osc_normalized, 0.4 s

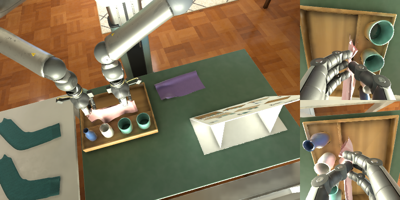R 453 -296 158, -1 -1 -100, -100 0 1, 0, tips 0 -4 144, 23 -4 144, 0 13 147, -23 1 145. L 461 -124 160, 1 0 -100, 100 -1 1, 0, tips 0 6 143, 23 -5 145, 0 -11 147, -23 -6 146. Base. Camera 939 -53 933, -50 5 -87, 25 96 -9

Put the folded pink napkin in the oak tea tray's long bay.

[-0.182, -0.004, -0.307, 0.006, 0.080, 0.000, 1.00, 0.000, 0.000, 0.000, 0.000, 0.000, 0.000, 0.000, 0.000, 0.000, 0.000, 0.000, 0.000, -0.185, -0.004, -0.312, 0.006, 0.080, 0.001, 0.99, 0.000, 0.000, 0.000, 0.000, 0.000, 0.000, 0.000, 0.000, 0.000, 0.000, 0.000, 0.000, 0.000, 0.000, 0.000]
